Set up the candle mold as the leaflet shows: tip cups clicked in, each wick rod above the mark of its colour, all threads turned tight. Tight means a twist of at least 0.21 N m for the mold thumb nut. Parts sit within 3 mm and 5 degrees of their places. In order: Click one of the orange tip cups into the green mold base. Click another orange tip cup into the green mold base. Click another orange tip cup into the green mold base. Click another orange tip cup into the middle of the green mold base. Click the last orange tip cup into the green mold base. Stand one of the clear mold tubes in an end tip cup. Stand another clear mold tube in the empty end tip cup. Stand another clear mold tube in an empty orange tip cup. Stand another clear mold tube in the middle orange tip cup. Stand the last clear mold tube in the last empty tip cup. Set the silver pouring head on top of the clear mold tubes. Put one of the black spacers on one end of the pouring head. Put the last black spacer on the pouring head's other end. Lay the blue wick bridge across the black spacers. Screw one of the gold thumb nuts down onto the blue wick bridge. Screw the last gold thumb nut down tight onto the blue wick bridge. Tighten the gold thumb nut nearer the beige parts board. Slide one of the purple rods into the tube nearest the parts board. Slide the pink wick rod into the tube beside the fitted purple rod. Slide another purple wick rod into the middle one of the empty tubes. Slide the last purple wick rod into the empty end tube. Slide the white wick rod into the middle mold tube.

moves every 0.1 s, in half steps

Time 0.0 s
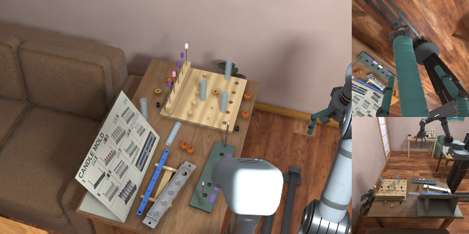C551 R630782457500600499595500470128e611692404

hold
B501500502
B504500506
B509500511
B514500516
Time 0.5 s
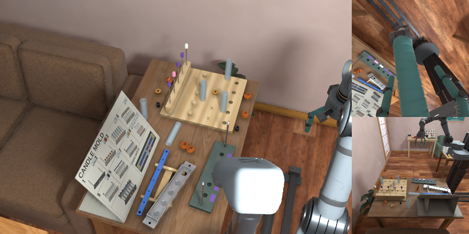C551 R627781460500600499596500472128e610692406

B518500522
B522499528
B526498533
B531498537
B536497542
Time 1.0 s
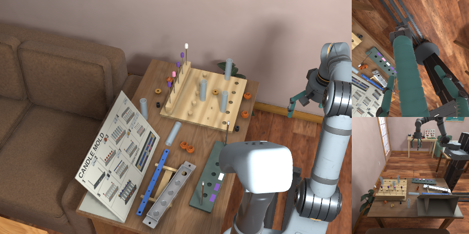C551 R615781480500600499599500484128e604692423

B541495547
B545492551
B548490555
B552488559
B555484561
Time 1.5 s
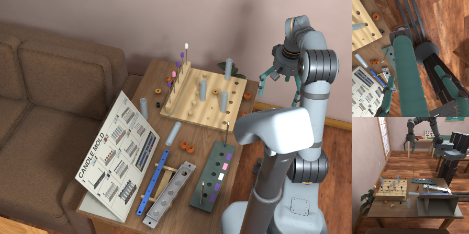C551 R592781511500600499600500506128e594692451

B558479564
B560476566
B561473568
B561467570
B560463571
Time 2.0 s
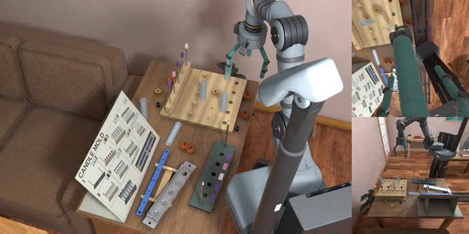C551 R565782543501600499595500531128e582692486

B560460572
B558457571
B555454571
B551451571
B547449570
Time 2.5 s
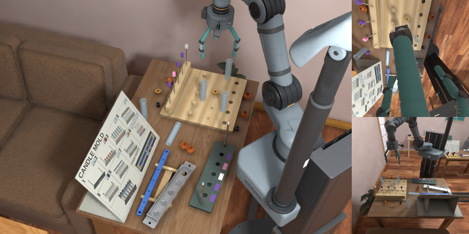C551 R539782568501600499583500556128e570692517

B543449569
B538449566
B534450563
B530451561
B525452559
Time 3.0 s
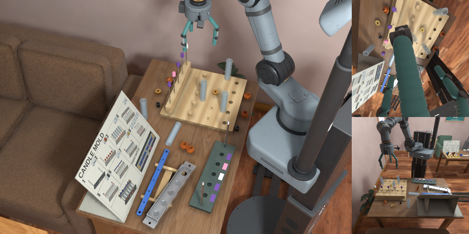C551 R520782579501600499566500575128e561692539

B521455555
B518459551
B514463547
B510467542
B509470538
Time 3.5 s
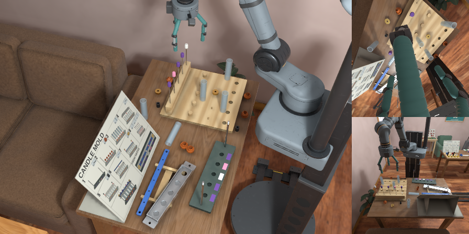C551 R509782581501600500551500586128e556692549

B507474533
B505479528
B504483522
B502487517
B501491512
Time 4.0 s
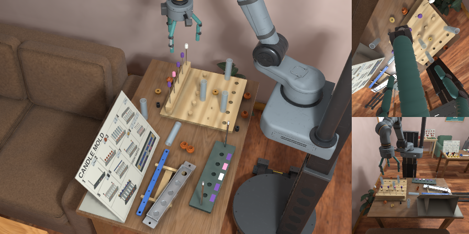C551 R504782580501600500543500590128e554692553

B501496506
hold
hold
hold
hold
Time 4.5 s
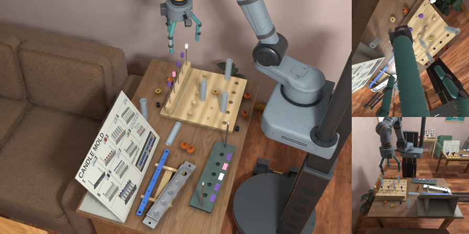C551 R504782580501600500543500590128e553692553

hold
hold
hold
hold
R500504500
R500518500e500518500
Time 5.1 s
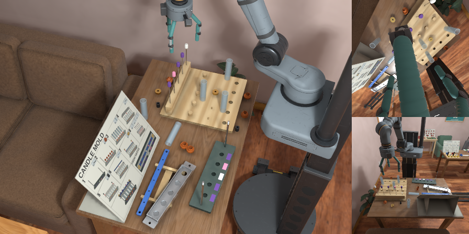C551 R504782580501600500543500590128e553692554

R500534500e500536500
R500546500e500544500
R500550500e498542500
R500546500e498540500
R500542500e500540500
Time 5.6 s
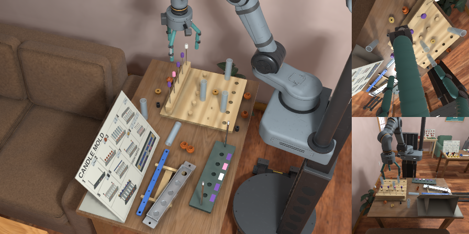C551 R504794580501600500543500590128e553703554

R500534500e502540500
R500522500e504534499
hold
hold
hold
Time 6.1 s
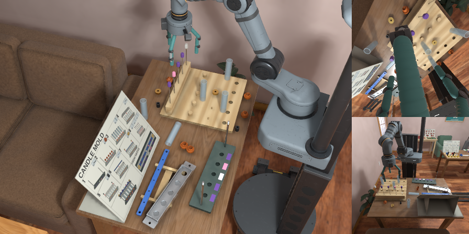C551 R504799580501600500543500590128e554709554

hold
hold
R501514471502498498460
R502530441502496498460
R500540419502494498460
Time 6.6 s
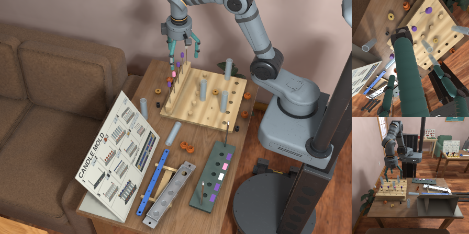C551 R504802574502600500541499591120e553708550

R504542414503494495460
R505544412503494495460
R505546410501494496460
R505544410501494496460
R503544412501492496460
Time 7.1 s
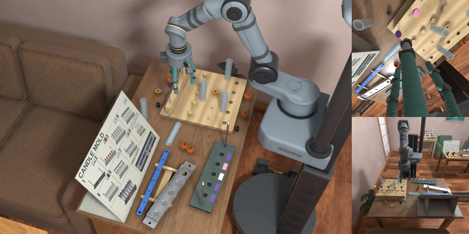C551 R505815549506600504536495593076e549707537

R503544412501492496460
R505544412501494496500
R505546412501494496500
R503548412501494496500
R503554422501492496500
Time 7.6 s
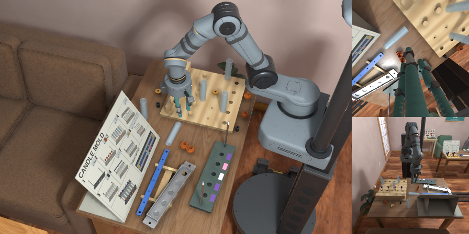C551 R507828525510599506530491595036e539711523

R503562433501492496500
R503566447
R501570459
R502574473
R502574486
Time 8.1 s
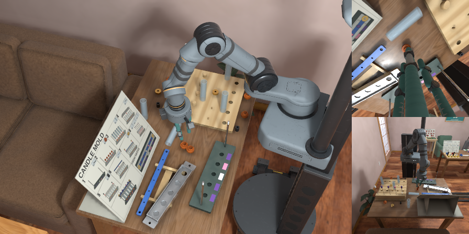C551 R508847511512599508526489596036e526722511

R499562492
R497544496
R500522500
hold
hold
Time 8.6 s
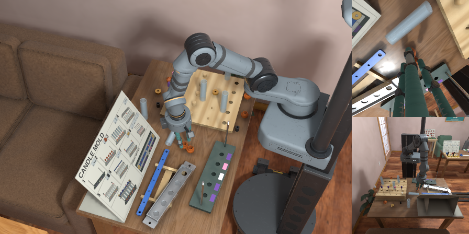C551 R508857510512599508526490596036e520729509

R500500500
R500502500
R504512501
R507524505502498500500
R507528505
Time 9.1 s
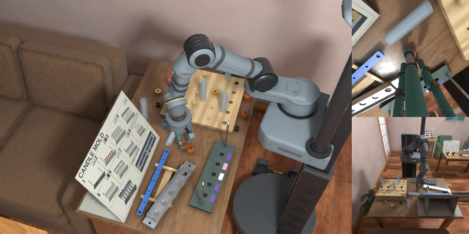C551 R508860511512599508525489596036e519731509

R504524501
R502514500
hold
hold
R500500500498500500476
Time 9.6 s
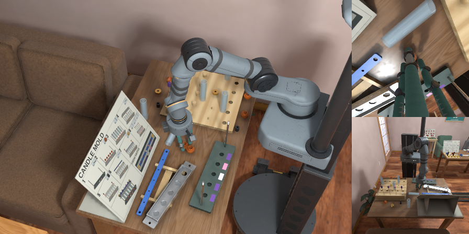C551 R509863511512599508525489596036e517734508

hold
hold
hold
hold
hold
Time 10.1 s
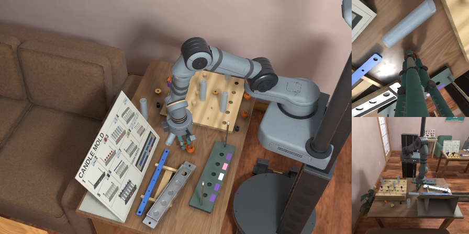C551 R509863511511599508525490596022e517733509

hold
hold
R495466505
R495436505
R514432500502498500500
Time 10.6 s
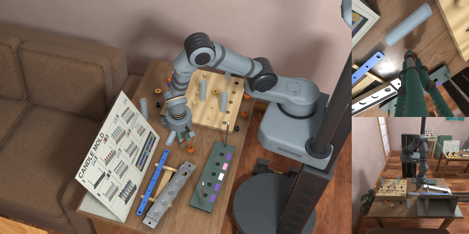C551 R508856512511599507525490596021e521728510

R537448492502492500500
R567478478502486498500
R592504468500482498500
R602514465500482498500
R604512466500482498500e541500457
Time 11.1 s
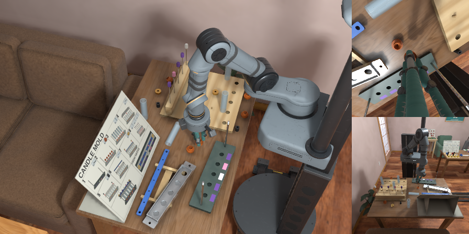C551 R527851506509599510513489599021e531720503

R602514469500482498500
R597516472498482498500
R570522480497488496500
R539526489497494496500
R516518497
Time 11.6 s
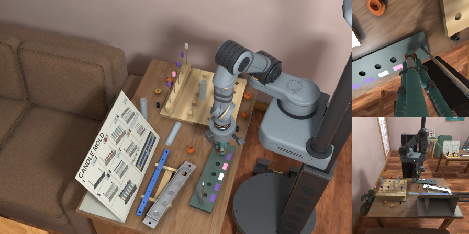C551 R548855499508599512499488599021e544723493

hold
hold
hold
R500502500
R498506500
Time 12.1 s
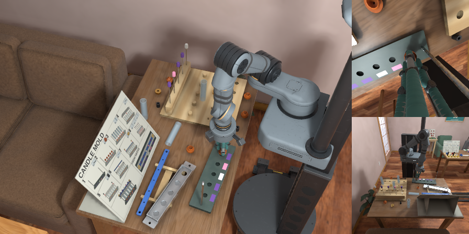C551 R549856499509599511499489599021e544724493

R498510500
R498510500
R498510500
R498510500
R500510500
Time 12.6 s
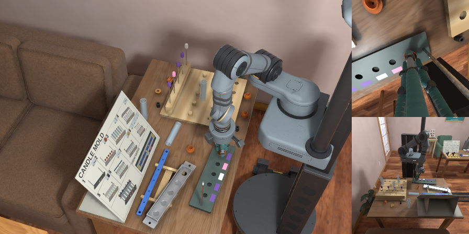C551 R548859499509599511499489599021e543727493

R500512500
R500512500
R500510500
R500510498
R500516498
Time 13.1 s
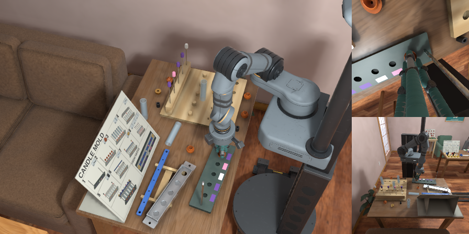C551 R548861499509599511499489599021e544729493

R500516500
R498516500
hold
hold
R498506500500500500500
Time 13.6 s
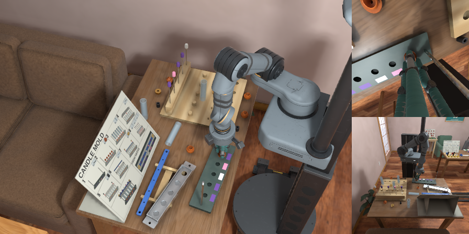C551 R548862499508599511499489599021e544729493

R500498500
R500496500
hold
hold
R498498500
R498500500500500500511
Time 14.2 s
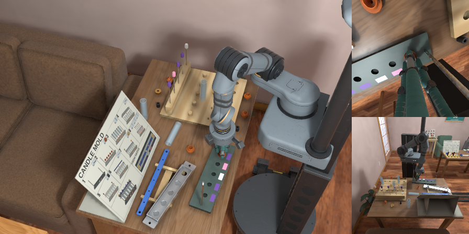C551 R548862499508599511499489599021e544729493

hold
hold
hold
R500496498
R498474500
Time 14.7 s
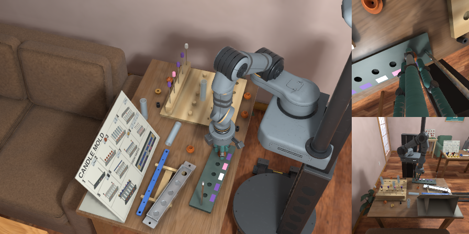C551 R548861499508599511499489599032e544729493

R488454504500500502504
R459462511493500505500
R428480520483498509500
R411494527481498509500
R405500526482498511500
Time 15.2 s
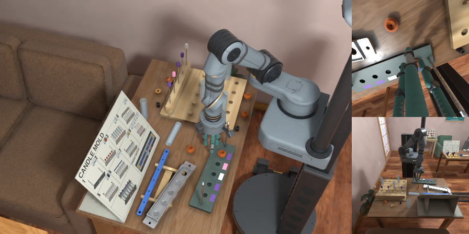C551 R537854502504600502499498600036e537721505

R406502522482498511500
R417502522484498511500
R442510516489498508500e474514541
R467514510495500505500e492518524
R486508502
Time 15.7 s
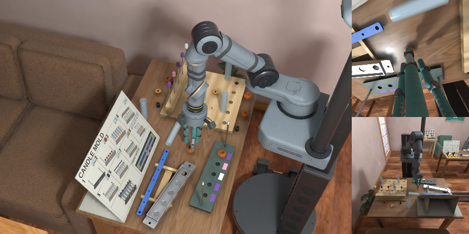C551 R517856507496599487496513599036e526724518

R496502501500500502500
hold
hold
R500512498
R499526494498500500500
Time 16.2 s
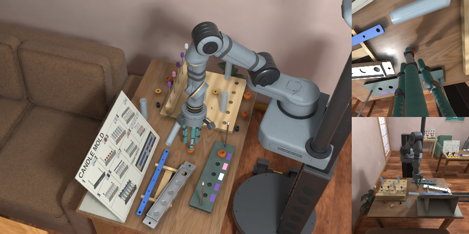C551 R516858507496599487496513599036e526726518

R497530494
R497526496
R500514498
hold
hold
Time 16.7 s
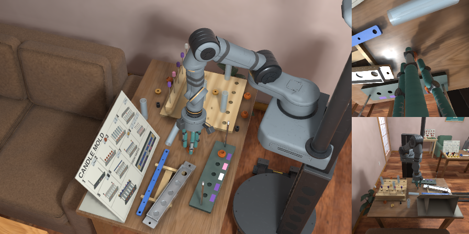C551 R516863506496599486496514599036e524731518

R500500500500500500476
hold
hold
hold
hold
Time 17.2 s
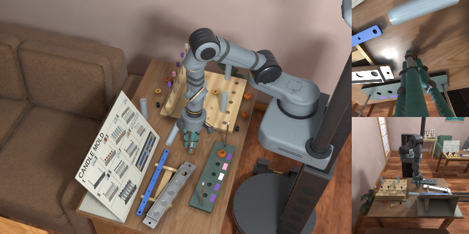C551 R516863506496599486496514599022e524731518

hold
hold
hold
hold
hold
R501470496
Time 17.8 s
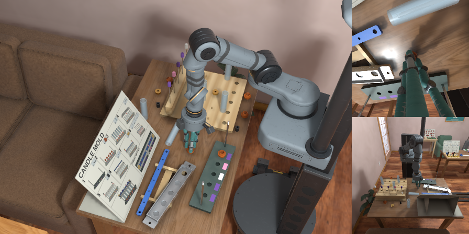C551 R516862506496599486496514599021e524731518

R504440485
R513440455502498500500
R520456424
R522476405502496500500
R525492396
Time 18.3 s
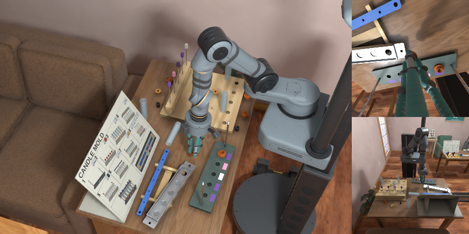C551 R519850491495599487494513599021e531719504

R527496398498496498500
R527496398
R525496398498498500500
R526498400500496500500
R525506407500496500500
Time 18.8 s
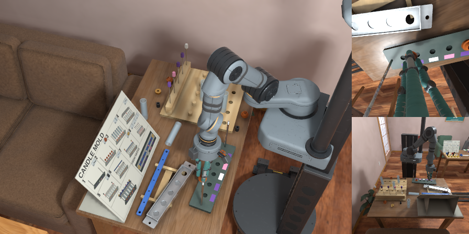C551 R527850461496599487491513599021e538718480

R519516418
R512528449498498500500
R505534479
R499522496
R500508502
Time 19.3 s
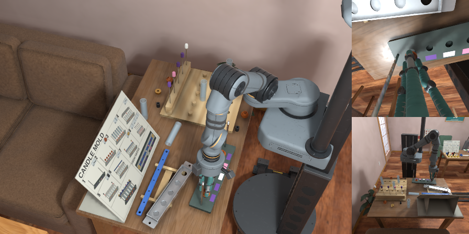C551 R529856451496599486490513599021e539725469

hold
hold
R498500502
R498504502
R498508502
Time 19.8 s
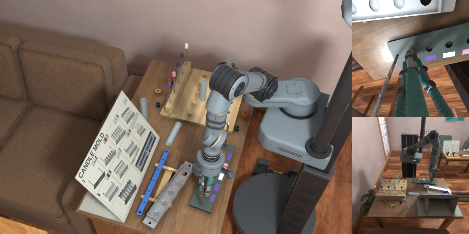C551 R529857452496599486490513599021e539725469

R496510503
R497510505
R498510502
R500510500e501514504
R500512500e501514504
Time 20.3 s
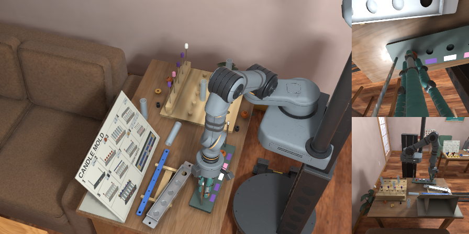C551 R529860452496599487490513599021e538728470

R500512500e498512498
R500510500e498510498
R500510502e498510498
R500514502e498514498
R500516502e498516500
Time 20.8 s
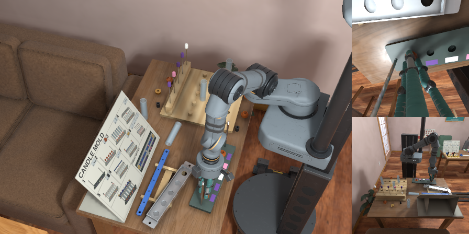C551 R529861452495599486490514599021e538730470

Re498516500
hold
hold
hold
R500504502
